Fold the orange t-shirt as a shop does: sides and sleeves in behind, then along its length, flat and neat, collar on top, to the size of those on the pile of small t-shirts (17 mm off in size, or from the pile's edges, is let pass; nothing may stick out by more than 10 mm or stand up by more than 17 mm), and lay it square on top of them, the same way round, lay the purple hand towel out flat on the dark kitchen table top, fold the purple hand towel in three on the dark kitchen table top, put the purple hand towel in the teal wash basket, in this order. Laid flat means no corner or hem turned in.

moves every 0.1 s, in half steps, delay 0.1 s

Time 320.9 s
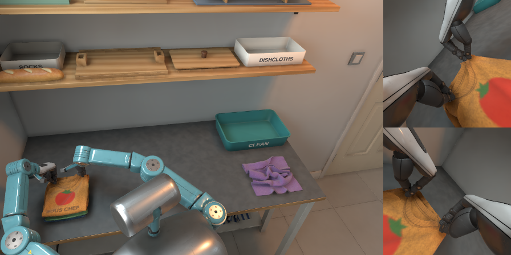C539 R390763474499600494455505589000t514539624i522549625m504546625e474725451 L361765464508600499481500402000t512452622i521456623m501448627e373738377

L500482504
L499490503
Le503490501
hold
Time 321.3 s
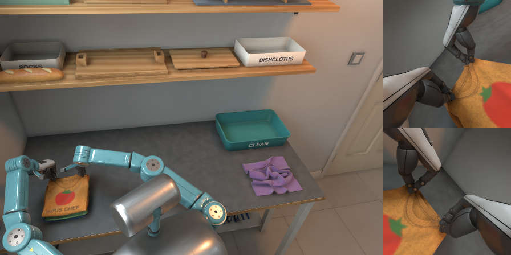C539 R390763474499600494455505589000t514539624i522549625m504546625e474725450 L361763464508600499481500402000t512452622i521456623m501448626e374736378

hold
hold
hold
hold
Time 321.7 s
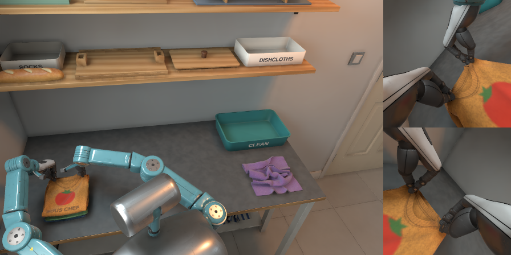C539 R390763474499600494455505589000t514539624i522549625m504546625e474725450 L361763464508600499481500402000t512451622i521456623m501448626e374735378

R500496500 L500496500
R499492503 L499492503
R497490503 L498490505
R498492505 L498492505
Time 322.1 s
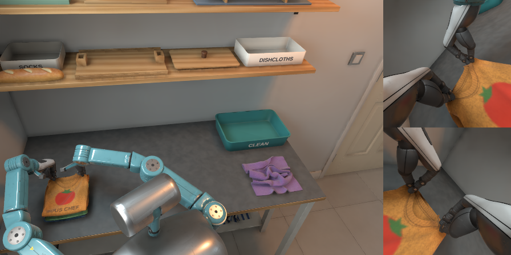C539 R390762474499600494455505589000t514539624i522549625m504546625e474724449 L361762465508600499481501402000t512451622i521456623m501448626e375734379

R498494505 L496494506
R496496506 L496496508
R496498506 L497500510
R498502505 L496502508
